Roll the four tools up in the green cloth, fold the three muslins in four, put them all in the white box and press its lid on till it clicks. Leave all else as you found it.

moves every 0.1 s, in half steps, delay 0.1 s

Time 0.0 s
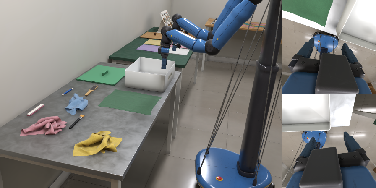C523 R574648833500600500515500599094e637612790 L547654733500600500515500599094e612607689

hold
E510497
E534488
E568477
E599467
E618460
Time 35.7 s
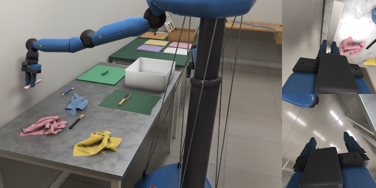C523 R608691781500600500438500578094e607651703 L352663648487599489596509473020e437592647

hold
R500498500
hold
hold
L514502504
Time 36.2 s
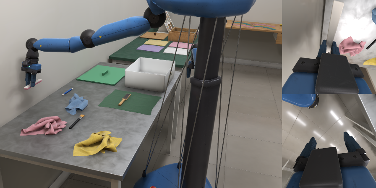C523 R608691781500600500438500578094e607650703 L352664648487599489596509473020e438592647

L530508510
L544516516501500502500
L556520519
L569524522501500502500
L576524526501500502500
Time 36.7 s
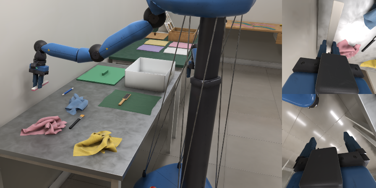C523 R608691781500600500438500578094e607650703 L362667652486598489596511473020e448611647

L581526529501500502500
L586528529501500502500
L591530532501502502500
L592530532502500501500
L593530533502500501500
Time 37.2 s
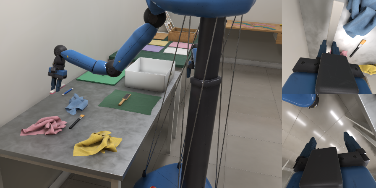C523 R608691781500600500438500578094e607650703 L386675661483598490595514473020e470633649

L593528533501500502500
L592526532
L590526530500502500500
L584524530
L579520529
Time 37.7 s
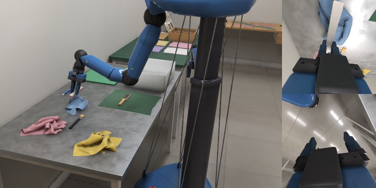C523 R608691781500600500438500578094e607650703 L411682670481598491595516472020e493645648

L579516529
L582516530
L582516530
L582514530499500496500
L582512532
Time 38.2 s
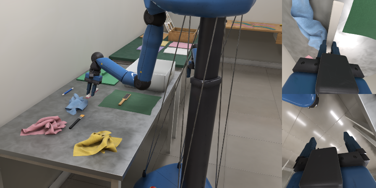C523 R608691781500600500438500578094e607650703 L434687678481598490595516472020e510649645

L582514532501502496500
L582514530501502496500
L580512531501500496500
L577512530498500494500
L575512528
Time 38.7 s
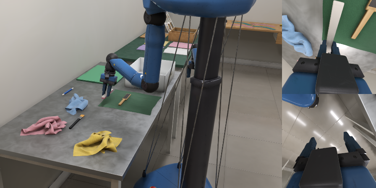C523 R608691781500600500438500578094e607650703 L456690687484598490595512471020e521650639

L570512526501500496500
L565512523501500496500
L559512518
L554512515
L549512513
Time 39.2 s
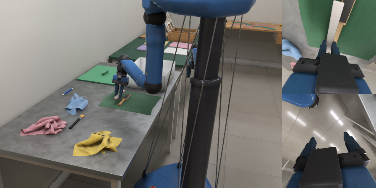C523 R608691781500600500438500578094e607650703 L475694694486598489595510471020e524650634

L545514510
L542514509
L540514507499500498500
L531512506
L522510504
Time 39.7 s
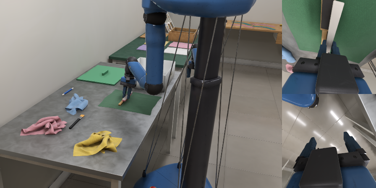C523 R608691781500600500438500578094e607650703 L486698696487599489595509471020e525650630

L513506502
hold
hold
L499504498
L499508498
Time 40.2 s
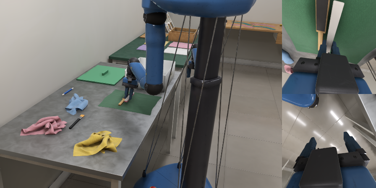C523 R608691781500600500438500578094e607650703 L489699697487599489595509471020e525650629

L499512498
L499514498500502500500
L499514498
L499514498
L499510498
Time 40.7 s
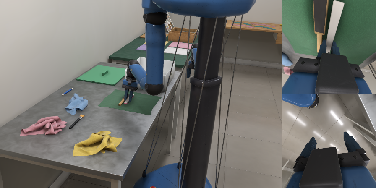C523 R608691781500600500438500578094e607650703 L489703696487599489595509470020e526650628

L500506500500500500504
hold
L500500500500500500510
L500500500500500500507
hold
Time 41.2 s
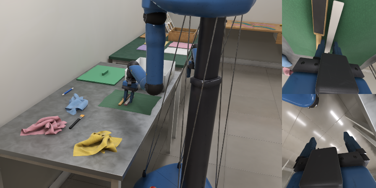C523 R608691781500600500438500578094e607650703 L489704696487599489595509470030e526650628

hold
hold
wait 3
L500488500
L500476500
L500470500501500502500
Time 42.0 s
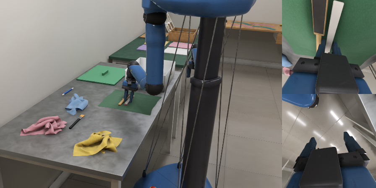C523 R608691781500600500438500578094e607650703 L489703696487599489595509470027e526650628

L499472498
L497476497
L491482492502498499500
L479486479
L467488464501500498500
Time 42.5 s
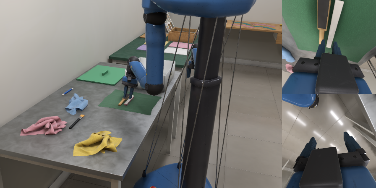C523 R608691781500600500438500578094e607650703 L488696695487599490595510471027e526650628

L453488451503500497500
L443490441503498497500
L437492433503498497500
L429492429503500497500
L429494427503500497500
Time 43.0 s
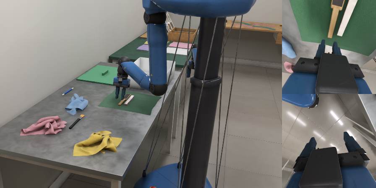C523 R608691781500600500438500578094e607650703 L474693681490599493596508472027e532649626

L429494427504498499500
L429494429504498499500
L432498432501500498500
L438500437499500498500
L440502438499498498500
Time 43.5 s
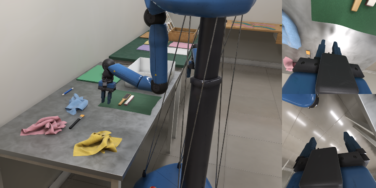C523 R608691781500600500438500578094e607650703 L455692661494600497596505473027e532650634

L438506437501498498500
L435508433501500498500
L432510432501500498500
L432512432501500498500
L435512433499500498500
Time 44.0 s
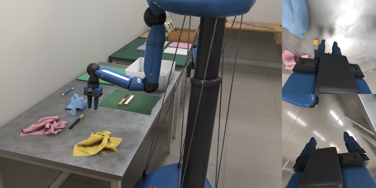C523 R608691781500600500438500578094e607650703 L438694643497600499597503474027e518650638

L441512440499500498500
L450510448499500498500
L458508456499500498500
L470506469
L482504480500500500500
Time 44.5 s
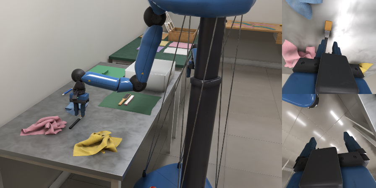C523 R608691781500600500438500578094e607650703 L423697627500600500597501474027e503648635

L491502492
hold
L500498500
hold
L500500500
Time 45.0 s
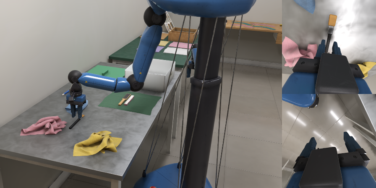C523 R608691781500600500438500578094e607650703 L421698625500600500597500474027e500647635

L500506500
L498514501
L498518501
L500520500500498500500
L500522500
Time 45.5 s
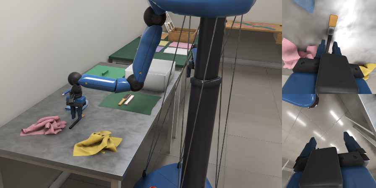C523 R608691781500600500438500578094e607650703 L421701625500600500597500474027e500647635

L500520500
L498514501
L500508500
L500504500
hold
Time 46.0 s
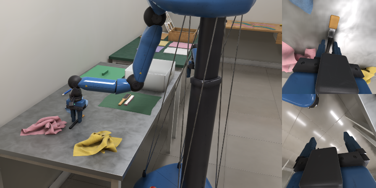C523 R608691781500600500438500578094e607650703 L420705625500600500597500475027e500647635

hold
L500498500499500498487
hold
L500500500500500500500
hold
hold
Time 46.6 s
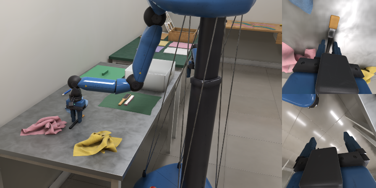C523 R608691781500600500438500578094e607650703 L420705625500600500597500475027e500647635

hold
L500500500500500500486
hold
hold
hold
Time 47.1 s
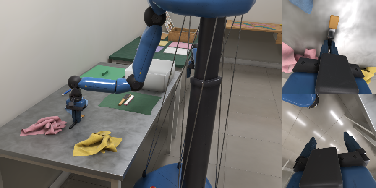C523 R608691781500600500438500578094e607650703 L420705625500600500597500475011e500647635

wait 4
L502486501
L506472505
L511466509
L514468513500502500500
L520476517
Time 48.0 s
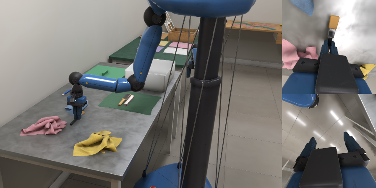C523 R608691781500600500438500578094e607650703 L422699626500600500597500475011e501648635

L524486524
L528492533
L536494544
L543494554
L550494565
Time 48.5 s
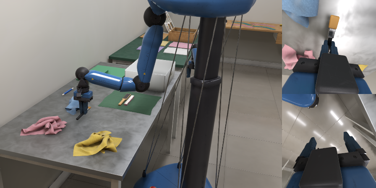C523 R608691781500600500438500578094e607650703 L430696636500600500597500474011e508649637

L554494572500502500500
L557494575
L558496579
L561498582
L562498584
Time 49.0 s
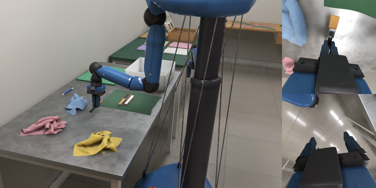C523 R608691781500600500438500578094e607650703 L445694657499600499596500473011e521650638

L562496584
L561498582
L559498581502502499500
L555498576
L553500568
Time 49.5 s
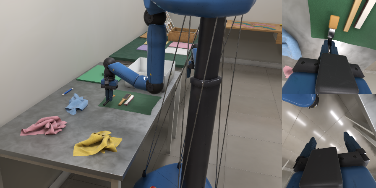C523 R608691781500600500438500578094e607650703 L462694679499600499596501472011e527650634

L547500561
L541500557
L540502553
L539508549
L537510548
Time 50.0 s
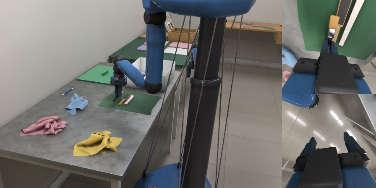C523 R608691781500600500438500578094e607650703 L475694695499600499596501472011e525650634

L536512544
L530514537502502499500
L522514527
L513512515
L506512507
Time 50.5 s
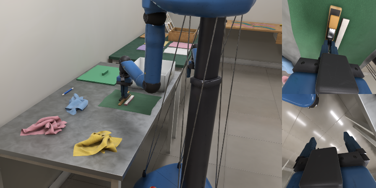C523 R608691781500600500438500578094e607650703 L483698705499600500596501472011e522650637

L502512501
L500512500
L500510500
L500506500
hold
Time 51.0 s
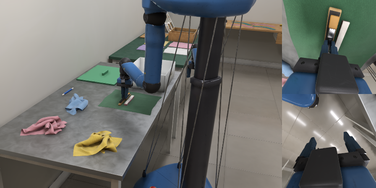C523 R608691781500600500438500578094e607650703 L483701706499600500596501472011e523650637

L500500500
L500500500
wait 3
L500500500499500498508
hold
L500500500500500500510
L500500500500500500508
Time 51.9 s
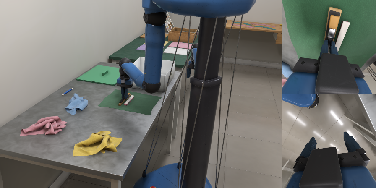C523 R608691781500600500438500578094e607650703 L483702706500600500596500472011e522650637

hold
hold
hold
hold
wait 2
L500490500
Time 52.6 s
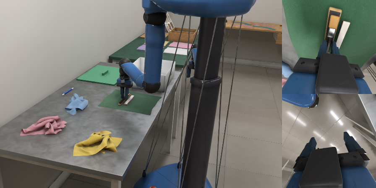C523 R608691781500600500438500578094e607650703 L483702706500600500596500472019e522650637

L498480501
L499472502
L496470501
L492470502502498501500
L487474504
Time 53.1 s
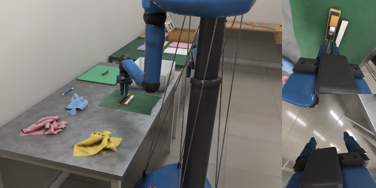C523 R608691781500600500438500578094e607650703 L482695706500600500596500472019e522650638

L471476508503500503500
L455478511504500505500
L439478518504500507500
L423478522507500508500
L411478524509500510500
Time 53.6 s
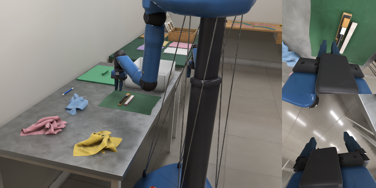C523 R608691781500600500438500578094e607650703 L470689710496600504596505472019e518650643

L405478525509500510500
L400478527509502510500
L400476527507502508500
L403476526506500507500
L409474524507500504500
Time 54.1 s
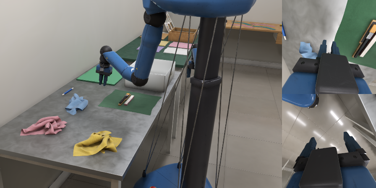C523 R608691781500600500438500578094e607650703 L443683717488599512595515472019e506647654

L415472523
L418468520504500501503
L416462520504500499500
L412458521503502497505
L408454520503502497500
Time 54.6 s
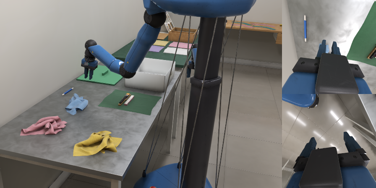C523 R608691781500600500438500578094e607650703 L419674723488598516595516473024e489639664

L408452520503502497500
L412452519503500497500
L418454518503500495504
L429458514503502495500
L441464513
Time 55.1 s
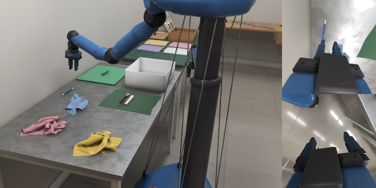C523 R608691781500600500438500578094e607650703 L395661728493598519595512471028e467622674

L459476508501500498500
L473484506
L488490503
L498496501501500502503
hold
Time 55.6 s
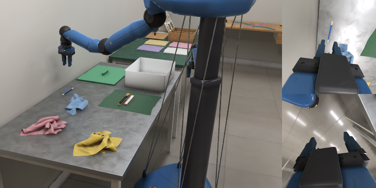C523 R608691781500600500438500578094e607650703 L386656730495598520595511471028e457609677

L500500500
hold
L500500500500500500503
hold
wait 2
R500502500 L500502500
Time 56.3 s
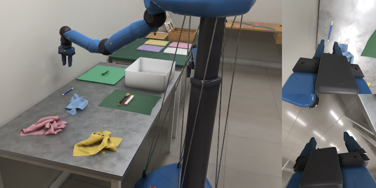C523 R608691781500600500438500578094e607650703 L386657730495598520595511471031e457610677

R500512500e500512500 L500510500e498510501
R500524500e500526500 L500522500e500526500
R500534500e500538500 L500536500e500536500
R500544500e499540498 L500544500e500540500
R500550500e499540498 L500550500e500542500
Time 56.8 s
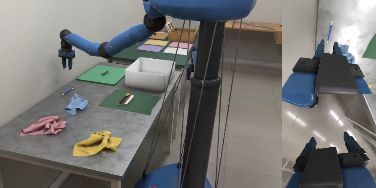C523 R608698781500600500438500578094e607655703 L386663730495598520595511471031e457615677

R500544500e499540498 L500546500e500540500
R500538500e500540500 L502538499e500540500
R500538500e500540500 L502536499e500540500
R502540499e499540498 L500540500e500540500
R502540499e499540498 L500540500e500538500
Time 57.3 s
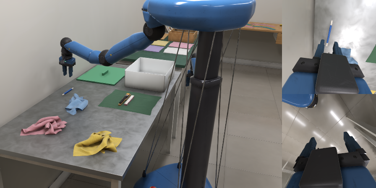C523 R608710781500600500438500578094e607666703 L386676730495598520595511471031e457626677

R499538498e500540500 L500536500e500538500
R500536500e500540500 L500536500e500538500
R500540500e500540500 L499538498e500538500
R500538500e500540500 L499538498e500538500
R500536500e500540500 L500538500e500540500
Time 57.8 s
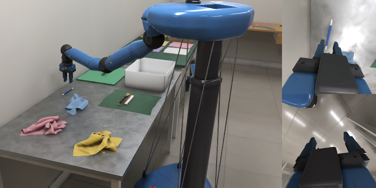C523 R608721781500600500438500578094e607677703 L386687730495598520595511471031e457637677

R500538500e500540500 L500538500e500540500
R500538500e500540500 L502538499e500540500
R500532500e501540502 L502532499e500538500
R500520500e501534502 L500520500e498530501
R500508500e501518502
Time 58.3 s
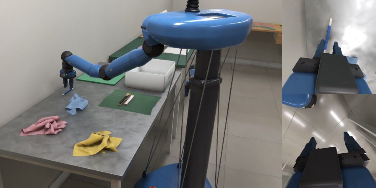C523 R608731781500600500438500578094e607688703 L386696730495598520595511471031e457648677

L500500500
hold
hold
hold
L498506501497502497497
L497512503494502493500
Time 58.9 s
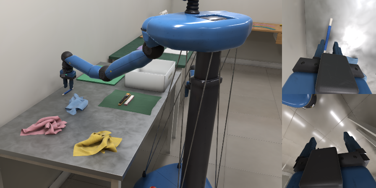C523 R608731781500600500438500578094e607691703 L386697730495598520595511471031e457650677

L493514504492502494500
L495516504492502494500
L495516504492502494500
L496516501
L498514501498500499500
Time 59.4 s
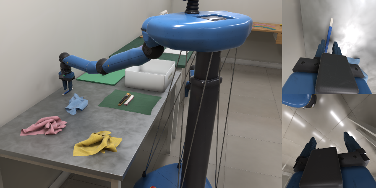C523 R608731781500600500438500578094e607691703 L385701731501599513595503469028e452639681

L500516500
L498512501500500500497
L498510499500500500497
hold
L500500500
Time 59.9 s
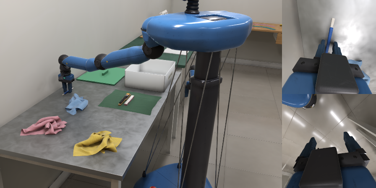C523 R608731781500600500438500578094e607691703 L384705731502599512595501469028e450634682

L500500500500500500488
hold
hold
hold
L502500499500500500487
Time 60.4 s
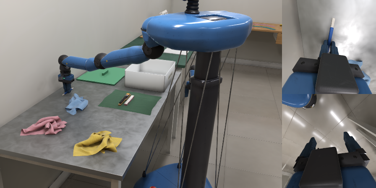C523 R608731781500600500438500578094e607691703 L384705731502599512595502469013e450633682

hold
hold
hold
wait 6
R500496500 L500496500
R500488500e500488500 L500488500e502492499
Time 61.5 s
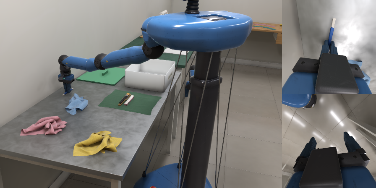C523 R608731781500600500438500578094e607691703 L385705731502599512595501469009e450634682

R500476500e499474498 L500476500e502478499
R502466499e499464498 L500464500e502466499
R501456498e500460500 L500454500e502468499
R500452500e501462502 L500450500e503468497
R500456500e501462502 L502458499500500500500e501468498
